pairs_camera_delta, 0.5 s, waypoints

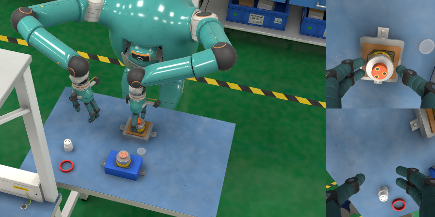R -289 16 1802, -3 67 74, 79 47 -39, 54, tips 0 -36 146, 12 35 147, -12 35 147. L -96 51 1844, -3 67 75, -21 73 -66, 55, tips 0 36 145, 12 -35 147, -12 -36 147. Base. Camera 2263, 4 -67 -74

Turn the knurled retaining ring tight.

R: position x=+0 y=+0 z=+0 rotation rx=+0.1 ry=+0.0 rz=+0.1 grip=+1 thumb thumb_x=+0 thumb_y=+0 thumb_z=+0 index index_x=+0 index_y=+0 index_z=+0 middle middle_x=+0 middle_y=+0 middle_z=+0 | L: position x=+2 y=+0 z=+0 rotation rx=+2.1 ry=-42.3 rz=-46.3 grip=+1 index index_x=+0 index_y=+0 index_z=+0 middle middle_x=+0 middle_y=-1 middle_z=+0 | base forward=+0 left=+0 turn_left=+0.0
